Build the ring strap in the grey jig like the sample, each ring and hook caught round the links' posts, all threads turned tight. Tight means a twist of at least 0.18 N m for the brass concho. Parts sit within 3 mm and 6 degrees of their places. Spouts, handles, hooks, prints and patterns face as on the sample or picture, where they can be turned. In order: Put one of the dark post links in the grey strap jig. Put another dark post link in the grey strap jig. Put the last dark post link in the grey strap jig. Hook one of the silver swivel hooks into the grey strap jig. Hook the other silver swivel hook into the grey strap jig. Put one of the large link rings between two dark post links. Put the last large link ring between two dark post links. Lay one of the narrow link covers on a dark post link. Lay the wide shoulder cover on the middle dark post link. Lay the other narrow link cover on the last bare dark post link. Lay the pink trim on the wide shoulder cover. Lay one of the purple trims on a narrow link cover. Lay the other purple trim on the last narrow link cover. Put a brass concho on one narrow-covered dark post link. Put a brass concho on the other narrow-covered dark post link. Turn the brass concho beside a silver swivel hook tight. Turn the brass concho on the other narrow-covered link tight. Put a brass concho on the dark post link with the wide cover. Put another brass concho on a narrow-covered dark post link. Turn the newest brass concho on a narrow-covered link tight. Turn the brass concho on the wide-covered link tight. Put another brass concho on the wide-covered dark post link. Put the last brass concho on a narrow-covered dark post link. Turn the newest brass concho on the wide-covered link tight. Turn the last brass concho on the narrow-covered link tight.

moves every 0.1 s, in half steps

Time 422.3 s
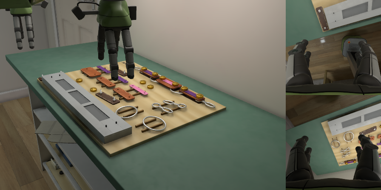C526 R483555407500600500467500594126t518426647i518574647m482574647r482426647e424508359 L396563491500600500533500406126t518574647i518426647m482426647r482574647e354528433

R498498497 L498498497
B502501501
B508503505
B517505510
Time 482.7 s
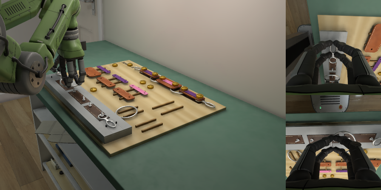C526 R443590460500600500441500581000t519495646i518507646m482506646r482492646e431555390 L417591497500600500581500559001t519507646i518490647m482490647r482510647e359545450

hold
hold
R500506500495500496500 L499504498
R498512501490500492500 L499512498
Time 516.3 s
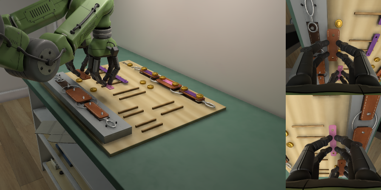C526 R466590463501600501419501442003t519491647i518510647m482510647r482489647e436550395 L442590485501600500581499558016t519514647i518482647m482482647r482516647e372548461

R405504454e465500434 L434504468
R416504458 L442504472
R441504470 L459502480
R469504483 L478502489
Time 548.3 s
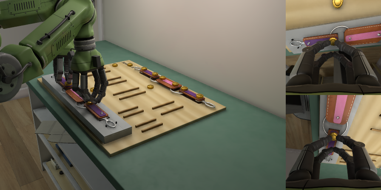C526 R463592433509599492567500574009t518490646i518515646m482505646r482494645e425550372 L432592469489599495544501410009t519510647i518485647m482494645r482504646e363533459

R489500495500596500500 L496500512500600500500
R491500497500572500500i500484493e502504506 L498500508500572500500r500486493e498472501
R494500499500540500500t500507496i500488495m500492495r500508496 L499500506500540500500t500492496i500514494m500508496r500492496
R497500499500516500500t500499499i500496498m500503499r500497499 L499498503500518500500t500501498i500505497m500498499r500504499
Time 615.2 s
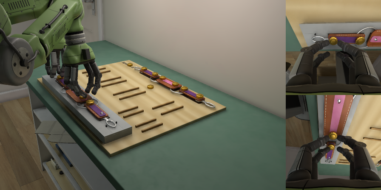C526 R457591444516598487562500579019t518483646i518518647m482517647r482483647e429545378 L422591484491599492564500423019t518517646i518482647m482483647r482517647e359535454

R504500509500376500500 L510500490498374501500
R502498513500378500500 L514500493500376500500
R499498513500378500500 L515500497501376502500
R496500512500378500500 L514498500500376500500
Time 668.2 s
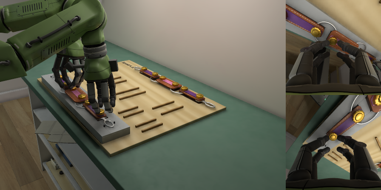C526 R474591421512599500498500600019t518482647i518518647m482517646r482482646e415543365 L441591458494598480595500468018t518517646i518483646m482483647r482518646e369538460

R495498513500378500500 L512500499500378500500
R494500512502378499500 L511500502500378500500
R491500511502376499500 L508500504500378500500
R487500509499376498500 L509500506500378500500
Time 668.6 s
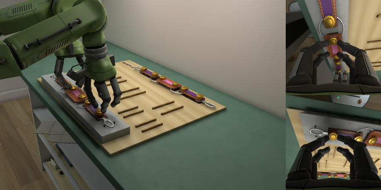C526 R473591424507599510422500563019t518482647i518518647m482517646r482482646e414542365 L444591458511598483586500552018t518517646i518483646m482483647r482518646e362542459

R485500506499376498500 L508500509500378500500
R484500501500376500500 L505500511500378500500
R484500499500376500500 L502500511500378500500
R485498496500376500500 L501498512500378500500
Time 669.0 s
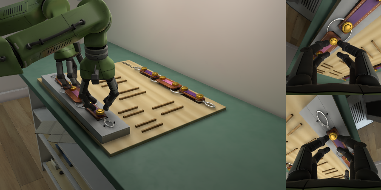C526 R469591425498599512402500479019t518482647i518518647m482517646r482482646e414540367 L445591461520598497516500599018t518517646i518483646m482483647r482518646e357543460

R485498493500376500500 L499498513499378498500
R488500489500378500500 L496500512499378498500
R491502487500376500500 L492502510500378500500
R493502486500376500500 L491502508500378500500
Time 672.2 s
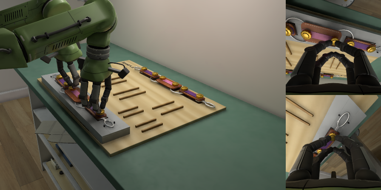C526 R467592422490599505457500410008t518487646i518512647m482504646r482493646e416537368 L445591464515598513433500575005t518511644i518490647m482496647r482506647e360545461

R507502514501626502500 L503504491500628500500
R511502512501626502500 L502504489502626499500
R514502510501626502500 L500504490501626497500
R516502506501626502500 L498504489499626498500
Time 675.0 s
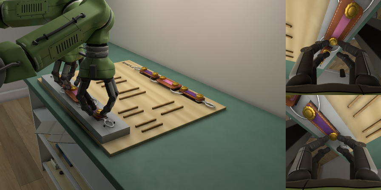C526 R470592417499599488600500490019t518483647i518518647m482517646r482483646e419546369 L438592463482598510452500412020t518519647i518482647m482482646r482517646e373530460

R506496498500432500500 L496496491500434500500t500499500
R511498502500408500500 L496498488500410500500
R511500505500394500500 L499500488500398500500
R510500508499392498500 L500500490500396500500
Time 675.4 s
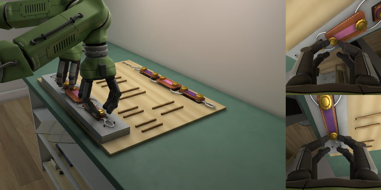C526 R472592417506599490586500551019t518482647i518518647m482517646r482483646e418545368 L438591461479598498511500401018t518518647i518483646m482482646r482517646e374533460

R508498509499390498500 L502500489500394500500
R507498510500390500500 L503500491500394500500
R504500512500392500500 L506500491500394500500
R502502513500392500500 L507502493500394500500
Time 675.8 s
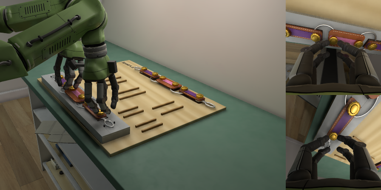C526 R474591419511599496534500594019t518482647i518518647m482517646r482483646e416544366 L439591459485598486570500429018t518517647i518483646m482482646r482517646e371538460

R499502513500392500500 L508502494500396500500
R496502512500390500500 L509502496500396500500
R494502512500390500500 L512502499500394500500
R491502511500390500500 L510502500500392500500
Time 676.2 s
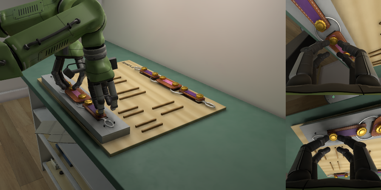C526 R474592423511599506449500586019t518482647i518518647m482517646r482483646e414543365 L442592457501598479600500505018t518517647i518483646m482482646r482517646e366542460

R490500510500392500500 L509500503500394500500
R488500508500392500500t500502500i500498500m500499500r500501500 L508500504500396500500t500498500i500501500m500501500r500499500
R489500505500408500500t500506500i500494500m500495501r500504501 L508500504500410500500t500495500i500505500m500504500r500496500
R491500501500430500500m500495501 L505500504500432500500t500495500
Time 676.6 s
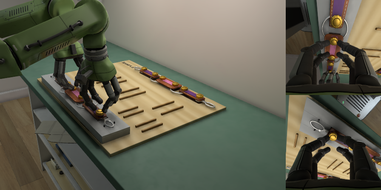C526 R471592424504599511405500530015t518484647i518516647m482516647r482484646e413541366 L444592458514598485572500569015t518516647i518484646m482483646r482516646e360544459

R494500502500460500500t500506500i500494500m500495500r500505500 L502500503500462500500t500495500i500505500m500505500r500496500
R497500499500488500500t500506499i500500499m500493499r500506499 Lt500495500i500505500m500505500r500495500
Rt500501499m500493499r500506499 Lt500495500i500505500m500505500
R500502500r500505500 Lt500500499i500501500m500505500r500495500
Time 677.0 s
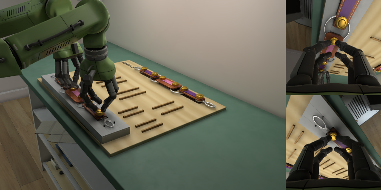C526 R471592424502599512401500513009t518489647i518514647m482508647r482491646e414541366 L445591459517598488559500581008t518512647i518487647m482489647r482511646e359544459

Rm500496500r500504500 Lt500500499m500505500r500495500
Rm500499500r500502500 Lm500505500r500495500
Rt500504499i500494498m500494497r500505497 L499502498500504500500t500498499i500503498m500501499r500499499
R500500500500518500500t500506498i500492497m500492496r500507496 L496502498499518498500t500494497i500510496m500507496r500493496
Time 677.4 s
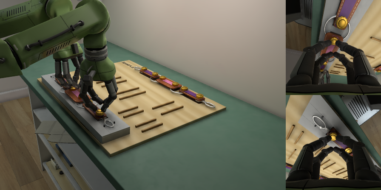C526 R471592425502599512401500514009t518488646i518514646m482506647r482493647e414541366 L445592459517598488560500580009t518512647i518487647m482493647r482507647e359544459

R503500498500540500500i500492497m500492496r500507496 L496502498499538498500t500493497
R507500495500568500500t500507497i500491497m500491496r500508496 L493502497500566500500t500492497i500512496m500508496r500492496
R508500494500592500500t500508497i500489496m500490495r500510496 L492502496501590502500t500491497i500513495m500509496r500491496
R509502492500604500500i500488495m500489494r500511495 L489502495500602500500t500490496i500514494m500510495r500490495
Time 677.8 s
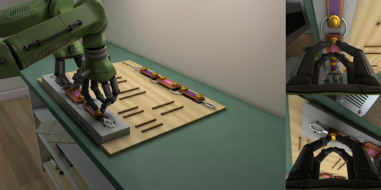C526 R472592424507599510416500555009t518489646i518513646m482505646r482493646e414542365 L443592458510598482587500548008t518512647i518487647m482494645r482506645e362544459

R509502489500608500500t500510496i500487495m500488494r500512495 L488502496500604500500i500516494m500511495r500489495
R506500488500610500500i500486494m500487493r500513494 L487502499500606500500t500489495i500517493m500512494r500488494
R504500485500608500500t501511495i500484493m500486493r500514493 L488502501500606500500t500488495i500518492m500513494r500487494
R501502484502608499500 L489502502500606500500
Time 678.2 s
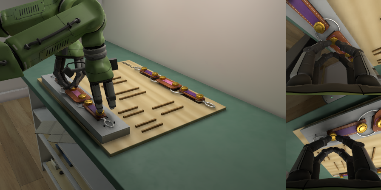C526 R474592421512599502478500598008t518489646i518514646m482505645r482493646e415543365 L441592458495598480597500477008t518512647i518487647m482495645r482506645e368541460

R500502486500608500500 L491502504500606500500
R495500486500608500500 L492502506499606498500
R493500486500608500500 L492502506497606499500
R489502488500608500500 L493502507498606501500
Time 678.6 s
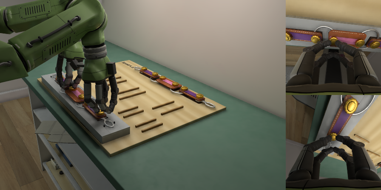C526 R474592418511599494552500585008t518489646i518514646m482505646r482494645e417544366 L438592459483598489556500417008t518511647i518487647m482495645r482506645e372537460

R489502491500608500500 L496502508498606501500
R487502492500608500500 L497502509500606500500
R485500493501606502500 L498502508500604500500
R488500496501592502500 L500502507498590501500
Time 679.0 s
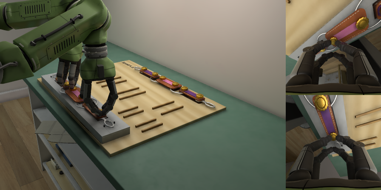C526 R472592417505599489594499534009t518489646i518514646m482505646r482494645e418545368 L438592462480598502495501400008t518511647i518487647m482495645r482506645e374532460

R489502498500570500500r500514493 L501502504498570501500i500519492
R493500497498540501500t500508496i500487495m500490495r500510495 L500500500498542501500t500492496i500516493m500509495r500491495
R496500498498518501500t500501499i500495498m500501499r500500499 L499500498498520501500t500499498i500506497m500499499r500501499
R499500498500506500500t500495500i500502500m500511501r500491501 L499500498498508501500t500505500i500498499m500490501r500510501
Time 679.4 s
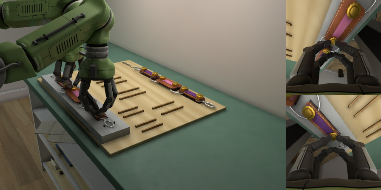C526 R470592417499599488600500491009t519489646i518514646m482505646r482493645e419546369 L438592463482598510455500411008t518511646i518487647m482494645r482506645e373531460

Rt500493500i500503500m500512501r500490501 Lt500506501i500496500m500489502r500511502e497472499
Rt500493501i500504500r500491501 Lt500506501i500495500e497472499
Rt500497501i500503501
Lt500501500i500498500m500498500r500502500
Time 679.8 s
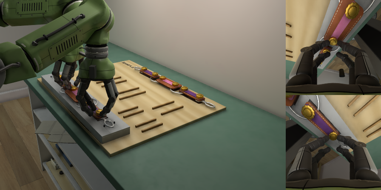C526 R470592416499599488599500489019t519482647i518517646m482517647r482483646e419546369 L438592463481598510453500412019t518518647i518482646m482484647r482516647e373528460

R498498501500498500500 L500498500500498500500i500500501
R501496502500480500500 L498498497500480500500i500501500
R504496499500454500500 L497496495499454498500
R509496499500422500500 L496496491499422498500
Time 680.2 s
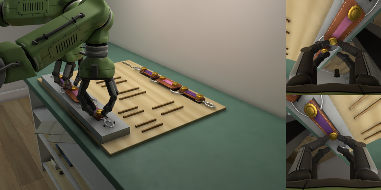C526 R470592417501599488600500505019t519482647i518518647m482517647r482483646e419546369 L438591463481598506467500406019t518518647i518483647m482483647r482517647e373529460

R511498502500396500500 L496498488500396500500
R513498508500380500500 L501498487500382500500
R511500509500376500500 L503500486500376500500
R508498512500376500500 L506500488500376500500
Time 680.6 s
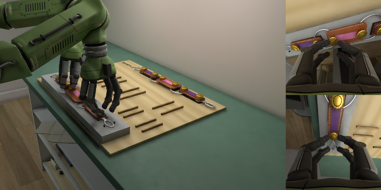C526 R473592418509599492566500575019t519482647i518518647m482517647r482483646e417545367 L438591460482598491545500411019t518518647i518483646m482483647r482517647e373533460

R506498513500376500500 L508500490498376501500
R503500515500376500500 L509498492498378501500
R499500516500376500500 L510500493500376500500
R496500515502376499500 L512500496500376500500
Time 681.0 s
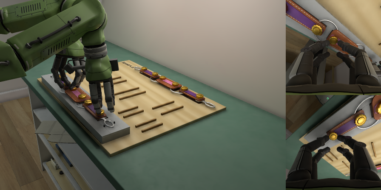C526 R474592421512599502484500599019t519482647i518518647m482517647r482483646e415543365 L441591457496598479597499478019t518518647i518483646m482483647r482517647e368539460

R493498515502376499500 L513500501500376500500
R488500511500378500500 L512500504498376501500
R487498509500376500500 L511500505498376501500
R485500506500376500500 L508500509500376500500
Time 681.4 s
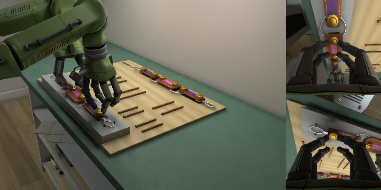C526 R472591424506599510413500550019t519482647i518518647m482517647r482483646e414542365 L444591458513598483579500561019t518518647i518483646m482483647r482517647e361543459

R483500504500376500500 L507500510500376500500
R484500501500376500500 L504500512498376501500
R483498497500376500500 L502500513498376501500
R485500493500376500500 L499500513500376500500
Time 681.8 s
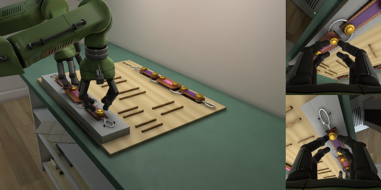C526 R469591424495599511406500465019t519482647i518518647m482517647r482483646e414541367 L445591461521598499503500600019t518518647i518483646m482483647r482517647e357544460

R488500489500376500500 L496498512500376500500
R489500488500376500500 L494498512500376500500
R491498487500374500500 L491500511498374501500
R494500485500374500500 L490500507500374500500
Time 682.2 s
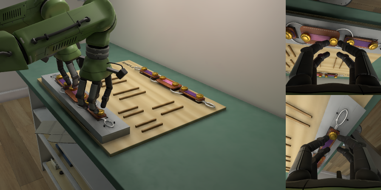C526 R466591422488599503469500405019t519482647i518518647m482517647r482483646e416538369 L444591464514598515425500566019t518518647i518483646m482483647r482517647e360545461

R499500484500376500500 L486500505500376500500
R503500483500376500500 L487500502500376500500
R506502484500376500500 L486502500498376501500
R508504487501376502500 L486504497498378501500
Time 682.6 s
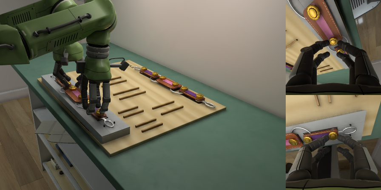C526 R467592418490599493553500415019t519482647i518518647m482517647r482483646e418533369 L441591465497598520401500483019t518518647i518483646m482483647r482517647e368546461

R510504490500376500500 L487506495500378500500
R510504493500394500500 L490504492500396500500
R507504495500422500500t500503500i500497500m500498500r500501500 L493504493500422500500t500498500i500501500m500502500r500498500
R503502498500456500500i500494500m500495500r500504500 L495502496500458500500t500495500i500500501m500505500r500495500
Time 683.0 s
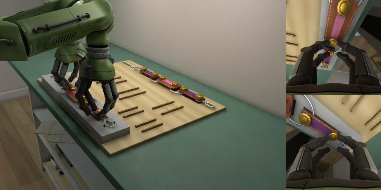C526 R469593417496599488595500469019t519482647i518518647m482517647r482483646e418531369 L439592464485598513435500424019t518518647i518483646m482483647r482517647e373546460

Rt500501499i500499499 Lt500495500i500499500
R499500498500500500500i500499499m500495500r500504500 Lt500500499m500505500r500495500
Rm500495500r500505500 Lt500501499m500505500r500495500
Rm500495500 Lm500505500r500495500
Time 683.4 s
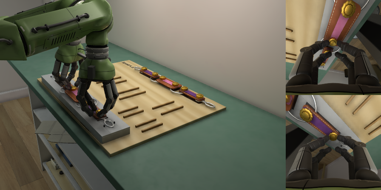C526 R470593416498599488598500481018t519483646i518517647m482511647r482487646e418530368 L438592463484598511444500417017t518516646i518482646m482489647r482511647e373546460

Rt500499500m500495500r500505500 Lm500505500r500495500
Rm500495500r500505500 L498500501500502500500m500505500r500495500
R496500501500518500500m500496500r500505500 L499500503500520500500t500497499i500505499m500505498r500495498
R492500503500542500500t500503499i500495498m500495498r500504498 L501502504500544500500t500494498i500508498m500507496r500493496
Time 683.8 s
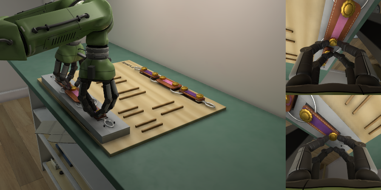C526 R470593416497599488598500479019t519482646i518517647m482507647r482492647e418531368 L439592463484598512443500418018t518516646i518482646m482493647r482507647e373546460

R489500505500574500500t500506498i500490497m500491496r500508496 L503502505500574500500i500508498m500508496r500492496
R487500506500602500500 L506500505500600500500
R487502509500616500500t500504499m500492496 L511502505501616502500t500496499i500508498m500508497r500492497
R488502511500620500500t500503499i500492497m500490495r500509496 L511502502501620502500t500496499i500508497m500510496r500491496
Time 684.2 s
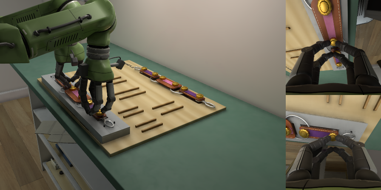C526 R468593418491599492562500422009t519487645i518513645m482505646r482493646e418533369 L441592465495598520404500473010t518512645i518486645m482494646r482506646e369546461

R490502514500620500500t500504499i500491497m500489495r500511495 L510502500500620500500t500495498i500509496m500511495r500489495
R493502515501620502500i500490496m500488494r500512494 L511502498500622500500t500494498i500510496m500512494r500488494
R497502517501618502500t500505498i500488495m500487493r500513494 L511502495502620499500t500493497i500512495m500513493r500487493
R501502516501620502500t500506498i500487495m500485493r500514494 L510502493501620497500t500492497i500513495m500514493r500486493
